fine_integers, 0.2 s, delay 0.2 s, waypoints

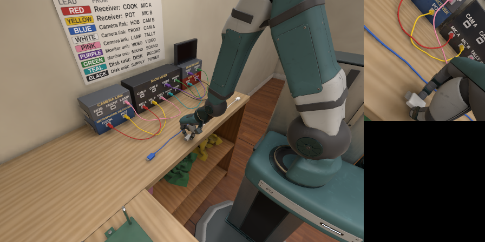R 38 -392 16, -6 0 -100, -1 -100 0, 7, tips 15 30 124, 16 60 125, 6 44 67. Base. Camera 479 -41 540, -59 -52 -62, -66 75 0
3844,-39249,1591,31375,-122,-918,708,1523,3000,12416,1551,6049,12549,634,4367,6720,0,0,0

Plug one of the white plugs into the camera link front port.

4211,-39548,4098,31376,-144,-949,0,1618,3892,12219,1658,5232,12338,634,4366,6420,-4,0,-8
